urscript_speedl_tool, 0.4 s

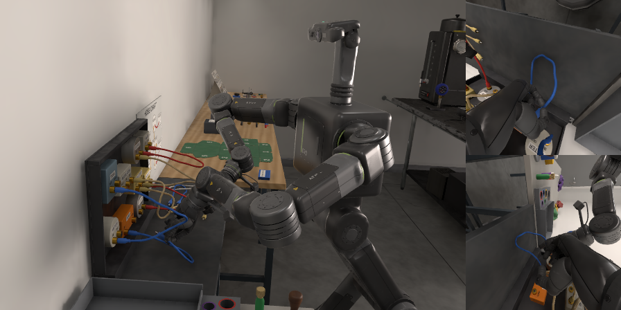R -76 561 1215, -76 64 -10, 13 -1 -99, 6, tips 17 32 106, 18 62 108, 7 44 74, -10 40 66, -21 40 59. L -169 591 1058, -73 50 -46, -3 -70 -71, 0, tips 17 -38 106, 19 -55 108, 7 -45 63, -10 -43 56, -22 -42 51. Base. Camera 1513, 1 29 96, 100 -4 0

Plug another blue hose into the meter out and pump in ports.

speedl(in_tool([-0.005, -0.001, -0.004, 0.00, 0.00, 0.00]), a=5) # right
rq_move(238) # right
set_thumb([0.000, 0.000, 0.000]) # right
set_index([0.000, 0.000, 0.000]) # right
set_middle([0.000, 0.000, 0.000]) # right
set_ring([0.000, 0.000, 0.000]) # right
set_little([0.000, 0.000, 0.000]) # right
speedl(in_tool([-0.103, 0.023, 0.108, -0.13, 0.01, 0.13]), a=5) # left
rq_move(254) # left
set_thumb([0.000, -0.002, -0.002]) # left
set_index([0.000, 0.002, -0.003]) # left
set_middle([0.000, 0.000, 0.000]) # left
set_ring([0.000, 0.000, 0.000]) # left
set_little([0.000, 0.000, 0.000]) # left
set_base([0.000, 0.000, 0.000])
